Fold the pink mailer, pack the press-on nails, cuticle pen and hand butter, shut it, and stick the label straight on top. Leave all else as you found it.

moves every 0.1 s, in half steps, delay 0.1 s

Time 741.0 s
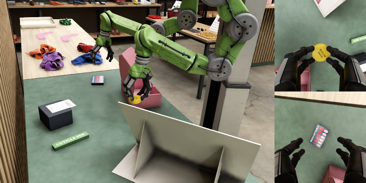C526 R451628617483599502584513552094t518445647i518555646m482555646r482445647e534576592 L509625490487599495409486462031t519524646i518477645m482477645r482526646e592585477

R495510497495518497500 L565514559500508500500
R495512497497518497500 L553514568502506500500
R493512496497518497500 L548512573502506500500
R495512495497518497500 L544512576501508498500
R495510495497518497500 L539512579501508498500
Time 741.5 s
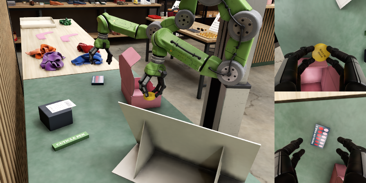C526 R449632616487599501592512537094t518445647i518555646m482555646r482445647e530576593 L524629507485599495406485469031t519524646i518477645m482477645r482526646e592585464

R495512495497516497500 L531512579502506500500
R495512497498516499500 L511512582500504500500
R495512497498518499500 L491512584500504500500
R493510497497518497500 L474512584
R493512496497518497500 L465514578502502500500
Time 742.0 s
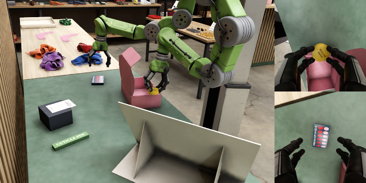C526 R447635615490599501597510521094t518445647i518555646m482555646r482445647e527575593 L527632528485599495405484474031t519524646i518477645m482477645r482526646e578590472

R495512495497518497500 L450516569
R497510495497516497500 L443516556
R499504496498510499500 L462510531
L486502509
Lt499491497i500513496m500512496r500485495
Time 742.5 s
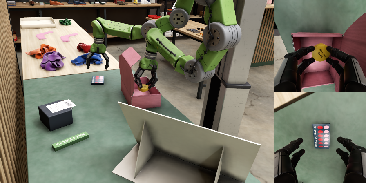C526 R445639614493600499599507508094t518445647i518555646m482555646r482445647e525575594 L516636543486599495405485474031t519524646i518477645m482477645r482526646e569591484

Lt499493498i500510497m500509497r500488496
hold
hold
R500498500
R498498500 L501500498
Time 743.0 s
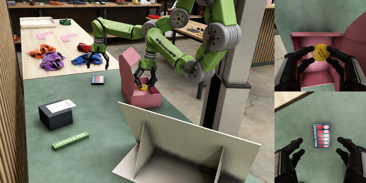C526 R446638614493600499599507509094t518445647i518555646m482555646r482445647e525575594 L516636542485599495405485474031t519524646i518477645m482477645r482526646e569591484

hold
hold
hold
L503538497501500498500
L503576497503500495500
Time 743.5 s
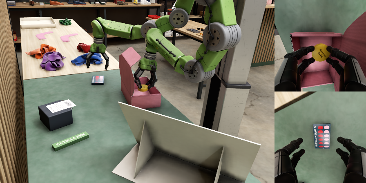C526 R445638614493600499599507509094t518445647i518555646m482555646r482445647e524575594 L516639542486599496404485474027t519521645i518478645m482479645r482524646e570592484

L503582497t500492498i500513497m500511497r500485496
L504570499t500506503i500492504m500492504r500507504
L502550500m500490504r500510504
L503524497
hold
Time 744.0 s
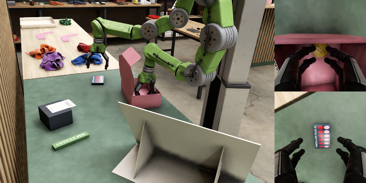C526 R445638614493600499599507509094t518445647i518555646m482555646r482445647e524575594 L516655542488599496404487474028t518523647i518479646m482478646r482522646e570595483

L504500499500500500500t500501500
Li500496500
Li500495501
Lt500503500i500492501m500496500r500503500
Lt500509500i500485501m500491500r500509500
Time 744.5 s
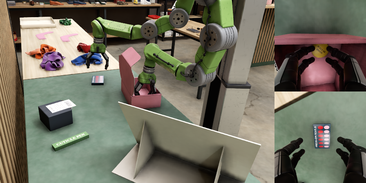C526 R445638614493600499599507509094t518445647i518555646m482555646r482445647e524575594 L516655542488599496404487474031t518524647i518477646m482476646r482524646e570595483

Lt500513500i500479500m500487500r500513500
Lt500510500i500479500
Li500487500
Li500501500
Li500506500
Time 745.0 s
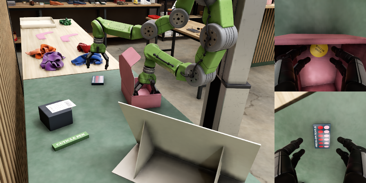C526 R445638614493600499599507509094t518445647i518555646m482555646r482445647e524575594 L517655542488599496404487474065t518537647i518456646m482464646r482536646e570595483

hold
Li500504500
hold
hold
R503534495500498500500 L501486498
R503568493 L501472498
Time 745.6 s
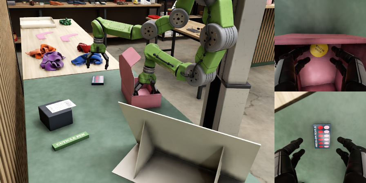C526 R445639614492600499599508509094t518445647i518555646m482555646r482445647e524575594 L517655542488599496404487474058t518537647i518463646m482463646r482537646e570595483

R504578491500498500500 L502458500
R503570493 L502448500
R503558495 L501442498
R501542498 L501444498
R503524497 L502464500
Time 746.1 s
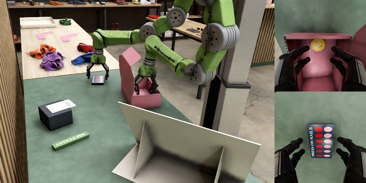C526 R445656613493600499599507510094t518445647i518555646m482555646r482445647e523578594 L517644542487599497404487474058t518537647i518463646m482463646r482537646e570593483

R502506500
hold
Rt500504500i500497500m500497500r500502500
Rt500510500i500491500m500491500r500507500
R501498498t500513500i500487500m500488500r500511500
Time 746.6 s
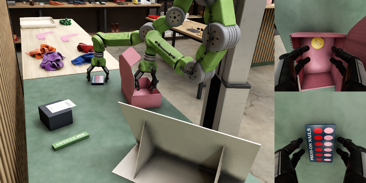C526 R445660613493600499599507510090t518447647i518553646m482554646r482446647e522578594 L517639542488599496404487474058t518537647i518463646m482463646r482537646e570592484

Rt500509500i500487500m500488500r500511500
Ri500495500m500495500r500511500
Rt500491500i500501500m500500501r500505500
Rt500499500i500490499m500491499r500508499
Rt500508500i500479498m500479498r500518498
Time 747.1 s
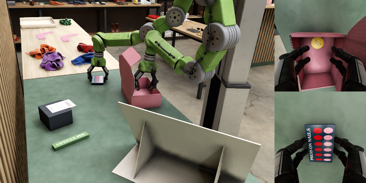C526 R445660613493600499599507510077t518452647i518545646m482545647r482456647e522578594 L517639542488599496404487474058t518537647i518463646m482463646r482537646e570592484

Rt500517499i500471495m500471495r500527495
hold
R502494500m500476495r500529495
R502480500i500477496
R501462498
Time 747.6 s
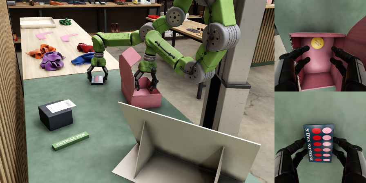C526 R445659613493600499599507510068t518455647i518539646m482540646r482456647e523578594 L517639542488599496404487474058t518537647i518463646m482463646r482537646e570592484

R501442498
R504428499
R502420500
R501426498
R501452498
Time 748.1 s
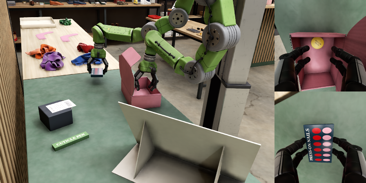C526 R445642613492600499599508510068t518455647i518539646m482540646r482456647e525576593 L517639542488599496404487474058t518537647i518463646m482463646r482537646e570592484

hold
hold
hold
L529482467502484500500t500499500m500501500
L555466434506468499500t500494499i500507499m500507499r500493499
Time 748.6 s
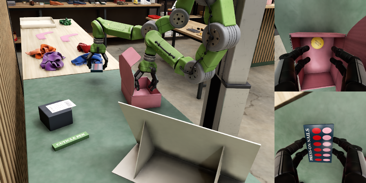C526 R445638613493600499599507510068t518455647i518539646m482540646r482456647e525575593 L517639542488599496405487473058t518537647i518463646m482463646r482537646e571592481

L556466421506462499500t500498500i500502500m500502500r500498500
L543472420505462497500t500496500i500505500m500505500r500495500
L528476424503462497500t500490498i500514498m500514498r500486498
R500498500 L512482425501462498500t500497500i500504500m500504500r500496500
L497488427501462498500t500502501i500497501m500497501r500503501
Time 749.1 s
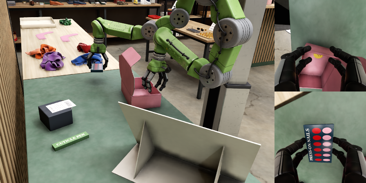C526 R446638613493600499599507510068t518455647i518539646m482540646r482456647e525575593 L528631522490599498419491442038t518528646i518473645m482474645r482527645e585589467

L487490427501460498500t500505501
L479492427500460498500
L471496427500462498500m500498500
L461500429500462498500
L451502431498460499500
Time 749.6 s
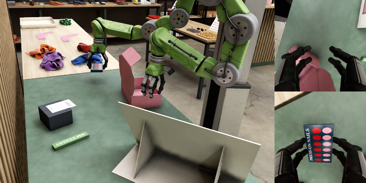C526 R445638613493600499599507510068t518455647i518539646m482540646r482456647e525575593 L522629502494600497444494417048t518532647i518468647m482468647r482532647e593587473

L442504433498460499500
L435506433498462499500
L427508435498462499500
L424510437496460499500
L419510441496460501500
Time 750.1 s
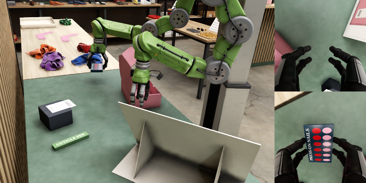C526 R445638613493600499599507510068t518455647i518539646m482540646r482456647e525575593 L505631485498600495477495403049t518532647i518467647m482468647r482533647e578590482

L415510442496462501500
L411510443496462499500
L410512447496462499500
L406512450496462501500
L405510452496462501500
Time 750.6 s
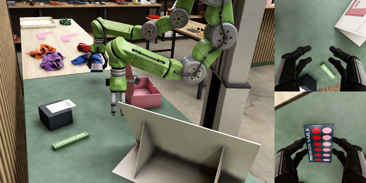C526 R445638613493600499599507510068t518455647i518539646m482540646r482456647e525575593 L484634472501600492509492401049t518532647i518467647m482468647r482533647e558591482

L403510455496460501500
L404510457496460501500
L403508461496462501500
L404506465496462501500
L405504469496462501500
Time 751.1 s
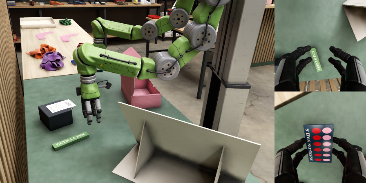C526 R445638613493600499599507510068t518455647i518539646m482540646r482456647e525575593 L456638459507599490546488412049t518532647i518467647m482468647r482533647e525582476

L414504473494464501500
L447500484497478503500
hold
L501496498
hold
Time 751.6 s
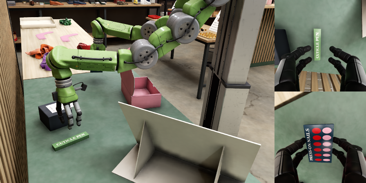C526 R445638613493600499599507510068t518455647i518539646m482540646r482456647e525575593 L441639455509599490562486423049t518532647i518467647m482468647r482533647e512573473

L504504501
L503536503500498502500
L501566506
L501574506502498501500
L503570505
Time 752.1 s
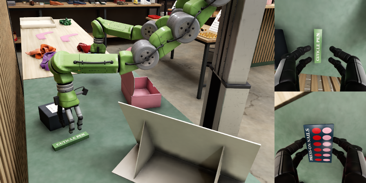C526 R445638613493600499599507510068t518455647i518539646m482540646r482456647e525575593 L441648455509599490563487424049t518532647i518467647m482468647r482533647e511573473

L505558503
L505542503
L504522501
hold
hold
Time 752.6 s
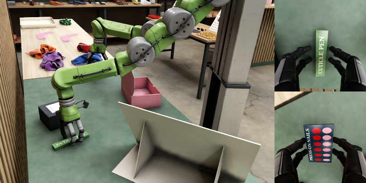C526 R445638613493600499599507510068t518455647i518539646m482540646r482456647e525575593 L441659456508599491564488424048t518532647i518468647m482468647r482533647e508571473

Lt500497500i500503500m500503500r500497500
Lt500492500i500509500m500508500r500491500
Lt500488500i500512500m500512500r500488500
L504500499t500488500i500512500m500512500r500487500
Lt500497500i500502500m500502500r500498500
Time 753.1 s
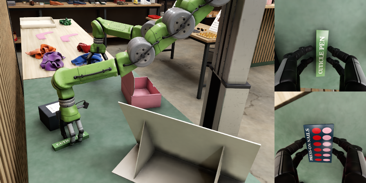C526 R445638613493600499599507510068t518455647i518539646m482540646r482456647e525575593 L441660456508599491564488424030t518523647i518477647m482477647r482524647e508571473

Lt500495498i500508497m500508497r500491497
Lt500489495i500518493m500517493r500482492
Lt500483493i500525490m500524490r500475489
L502494500
L504478499t500485494r500478491
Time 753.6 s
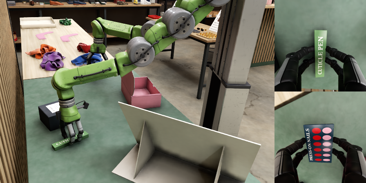C526 R445638613493600499599507510068t518455647i518539646m482540646r482456647e525575593 L441660456508599491564488424024t518519646i518479646m482480646r482520646e508571473

L504460501
L504442501
L502428500
L502420500
L502424500
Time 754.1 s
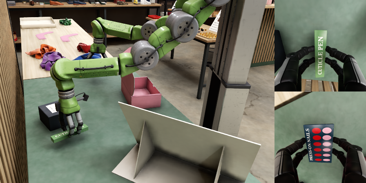C526 R445638613493600499599507510068t518455647i518539646m482540646r482456647e525575593 L441646456507599491564488424024t518519646i518480646m482480646r482520646e513575473

L502454500
L502484500
hold
hold
hold
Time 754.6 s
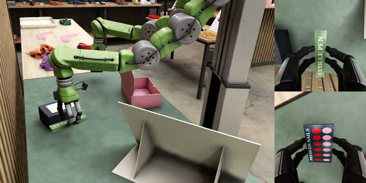C526 R445638613493600499599507510068t518455647i518539646m482540646r482456647e525575593 L441639456508599491564488424024t518519646i518480646m482480646r482520646e513574473

hold
L504496501
L506496501
hold
hold
hold
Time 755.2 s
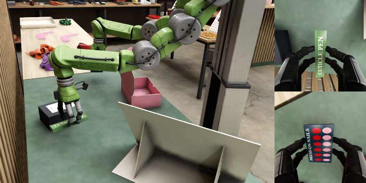C526 R445638613493600499599507510068t518455647i518539646m482540646r482456647e525575593 L441638456508599491564488424024t518519646i518480646m482480646r482520646e513574474

R539498491500492500500
R574496483498486500500
R592498479496486501500
R588498482494490499500
R557500489
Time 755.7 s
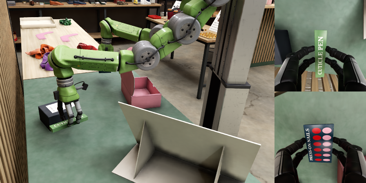C526 R462638609492600496598509519068t518455647i518539646m482540646r482456647e541581590 L442638456508599491564488424024t518519646i518480646m482480646r482520646e513574473

R519502496
hold
hold
hold
hold
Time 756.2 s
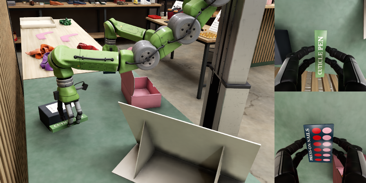C526 R464638608493600495598508519068t518455647i518539646m482540646r482456647e543581589 L441639456508599491564488424024t518519646i518480646m482480646r482520646e513574473

R506496501
R506496501
hold
hold
hold
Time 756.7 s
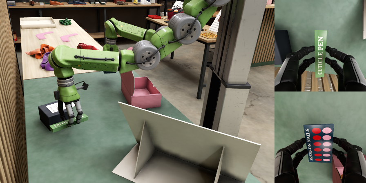C526 R465638609493600495598508519068t518455647i518539646m482540646r482456647e543581589 L442638456508599491564488424024t518519646i518480646m482480646r482520646e513574473

B498497501
B494489506
B488478513
B481466519
B476456523
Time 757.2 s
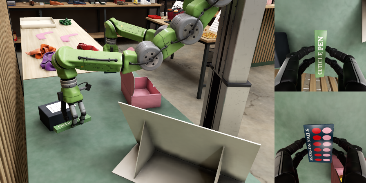C526 R466638612494600496597507523068t518455647i518539646m482540646r482456647e546581596 L448639458509599492566488426024t518519646i518480646m482480646r482520646e520575480

B472449526
B470446529
B470445530
B472447529
B474452526
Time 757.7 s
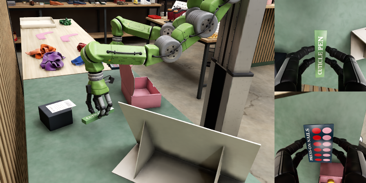C526 R473638627494600494595508532068t518455647i518539646m482540646r482456647e552581615 L470638473509599492573488433024t518519646i518480646m482480646r482520646e537574497

R499498496 B478461522
B483470516
Li500524490r500479492 B490481510
B496492504
hold
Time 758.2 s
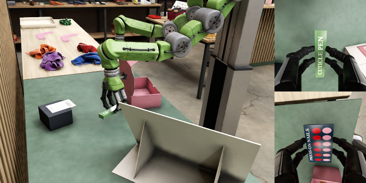C526 R476638637494600493592508537068t518455647i518539646m482540646r482456647e556581632 L483638483509599492577488438024t518519646i518480646m482480646r482520646e549574513

hold
hold
hold
hold
hold
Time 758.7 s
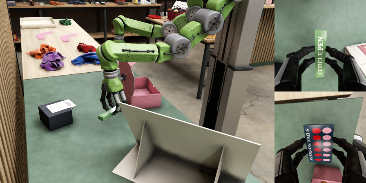C526 R476638636494600494592508538068t518455647i518539646m482540646r482456647e557581632 L482638482510599493577488437024t518519646i518480646m482480646r482520646e550574513

hold
hold
hold
R530492462500502502500
R559484427501504504500
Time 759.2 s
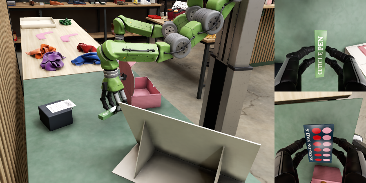C526 R478637633494600494593508537068t518455647i518539646m482540646r482456647e559582631 L482639482510599492577488437024t518519646i518480646m482480646r482520646e549574513

R575480415499504504500
R577478417499504504500
R578482418499504502500
R576486421497504503500
R573490417497504503500
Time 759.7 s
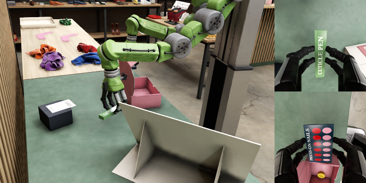C526 R498633611489599494594512533068t518455647i518539646m482540646r482456647e579584628 L483638482510599493577488437024t518519646i518480646m482480646r482520646e549574513

R570494414499506502500
R560498406499506502500
R547504401498506500500
R529508393500506500500
R512514391
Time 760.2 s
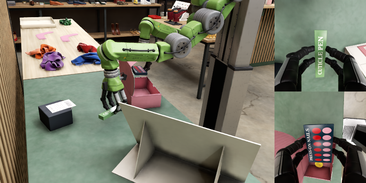C526 R511633586486599495595514528068t518455647i518539646m482540646r482456647e584586629 L483638482510599492577488437024t518519646i518480646m482480646r482520646e549574513

R495516390500504500500
R487516398500504498500
R491508434500502498500
hold
hold
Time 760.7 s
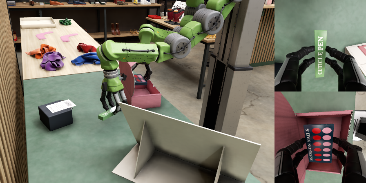C526 R509636565487599497596513526068t518455647i518539646m482540646r482456647e574586619 L482639481510599493577488437024t518519646i518480646m482480646r482520646e549574513

hold
hold
hold
R498500500
R496502501
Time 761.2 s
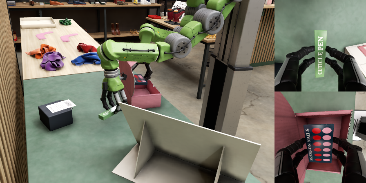C526 R509636565487599496596513526068t518455647i518539646m482540646r482456647e574586619 L482638482510599492577488437024t518519646i518480646m482480646r482520646e549574513

hold
hold
hold
R497538507499500504500
R492578510
